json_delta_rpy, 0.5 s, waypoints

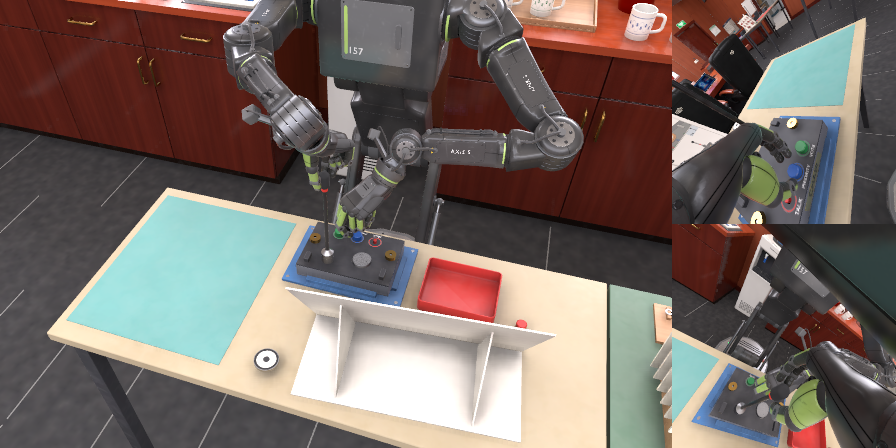R 476 5 1082, 0 -1 -100, -99 14 0, 30, tips 15 24 124, 24 69 126, 7 69 125, -10 40 65, -22 40 58. L 391 48 881, 0 0 -100, -71 70 0, 29, tips 15 -25 124, 23 -69 125, 7 -69 125, -10 -40 66, -21 -39 60. Base. Camera 1281 319 1789, -68 -24 -69, -32 95 -2

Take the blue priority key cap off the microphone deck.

{"right": {"position": {"x": -1.3, "y": -1.6, "z": -0.7}, "rotation": {"roll": 0.2, "pitch": -0.2, "yaw": -55.3}, "thumb": {"thumb_x": 0.2, "thumb_y": 0.1, "thumb_z": 0.0}, "index": {"index_x": 0.0, "index_y": -0.1, "index_z": 0.0}, "middle": {"middle_x": 0.0, "middle_y": 0.1, "middle_z": 0.0}, "ring": {"ring_x": 0.0, "ring_y": -0.2, "ring_z": -0.3}, "little": {"little_x": 0.9, "little_y": -1.0, "little_z": 1.8}}, "left": {"position": {"x": 0.2, "y": -0.7, "z": -16.8}, "grip": 0.25, "thumb": {"thumb_x": 0.0, "thumb_y": -4.0, "thumb_z": 0.0}, "index": {"index_x": 0.0, "index_y": 4.0, "index_z": 0.0}, "middle": {"middle_x": 0.0, "middle_y": 5.0, "middle_z": 0.0}, "ring": {"ring_x": -0.1, "ring_y": 0.1, "ring_z": -0.1}, "little": {"little_x": 0.3, "little_y": 0.0, "little_z": 0.0}}, "base": {"forward": 0.0, "left": -0.2, "turn_left": 0.0}}
